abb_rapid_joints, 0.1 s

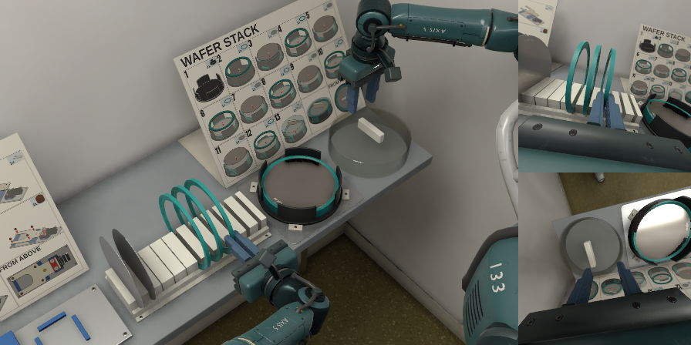R joints 100 51 -97 79 -84 91 -139, 535 -333 1041, 1 1 -100, 24 97 1, 44. L joints 85 29 -125 110 -22 -72 -58, 554 67 978, 96 -25 -13, -25 -97 0, 6. Torso joints 430. Base. Camera 83 564 1920, 42 -52 -74, -79 -61 -2
T_ROB_R: MoveAbsJ [99.6,50.7,-96.9,78.7,-84.0,91.2,-138.6], vmax, fine, tool0;
T_ROB_R: g_MoveTo 43.9;
T_ROB_L: MoveAbsJ [85.4,29.5,-124.6,110.4,-21.7,-72.0,-58.4], vmax, fine, tool0;
T_ROB_L: g_MoveTo 6.0;
Set_torso [429.8];
Set_base [0.0,0.0,0.0];

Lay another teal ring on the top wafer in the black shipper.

T_ROB_L: MoveAbsJ [87.4,30.4,-123.7,112.5,-19.6,-71.8,-60.0], vmax, fine, tool0;
T_ROB_L: g_MoveTo 0.0;
